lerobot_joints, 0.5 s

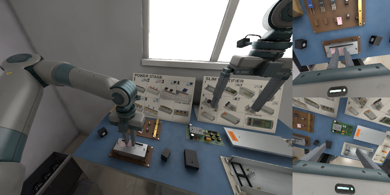R joints 133 49 -101 112 -56 100 -117, 472 -262 273, 0 0 -100, 0 -100 0, 128. L joints 112 35 -99 136 105 -81 92, 404 125 74, 1 1 -100, -11 -99 -1, 21. Torso joints 585. Base. Camera 143 12 483, 84 13 -52, 15 -99 0
{"right_j1.pos": 133.3, "right_j2.pos": 49.0, "right_j3.pos": -100.8, "right_j4.pos": 111.8, "right_j5.pos": -55.7, "right_j6.pos": 100.2, "right_j7.pos": -116.8, "right_grip.pos": 100, "left_j1.pos": 111.7, "left_j2.pos": 34.9, "left_j3.pos": -98.6, "left_j4.pos": 135.9, "left_j5.pos": 104.9, "left_j6.pos": -80.8, "left_j7.pos": 92.2, "left_grip.pos": 16, "t1.pos": 585.1, "forward.pos": 0.0, "left.pos": 0.0, "turn_left.pos": 0.0}

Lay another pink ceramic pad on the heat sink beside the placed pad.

{"right_j1.pos": 133.3, "right_j2.pos": 49.1, "right_j3.pos": -100.8, "right_j4.pos": 111.8, "right_j5.pos": -55.7, "right_j6.pos": 100.2, "right_j7.pos": -116.8, "right_grip.pos": 100, "left_j1.pos": 111.4, "left_j2.pos": 34.5, "left_j3.pos": -98.8, "left_j4.pos": 136.2, "left_j5.pos": 104.6, "left_j6.pos": -80.4, "left_j7.pos": 93.3, "left_grip.pos": 10, "t1.pos": 585.1, "forward.pos": -0.2, "left.pos": 0.0, "turn_left.pos": 0.0}
